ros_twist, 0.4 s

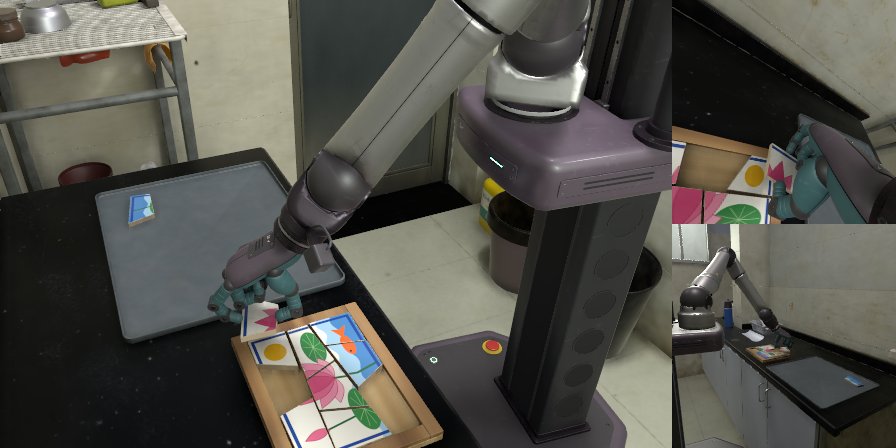R 517 156 53, -2 -1 -100, 97 -23 -2, 26, tips 16 18 107, 17 75 108, 6 45 62, -10 43 56, -22 42 51. Base. Camera 577 775 623, -22 -80 -56, -96 27 -1

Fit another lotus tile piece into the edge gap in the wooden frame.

twist: {linear: {x: -0.026, y: 0.149, z: -0.027}, angular: {x: 0.02, y: 0.02, z: 0.56}}
gripper: {position: 0.011}
thumb: {thumb_x: 0.000, thumb_y: 0.000, thumb_z: 0.000}
index: {index_x: 0.000, index_y: 0.000, index_z: 0.000}
middle: {middle_x: 0.000, middle_y: 0.000, middle_z: 0.000}
ring: {ring_x: 0.000, ring_y: 0.000, ring_z: 0.000}
little: {little_x: 0.000, little_y: 0.000, little_z: 0.000}
cmd_vel: {linear: {x: 0.000, y: 0.000}, angular: {z: 0.000}}
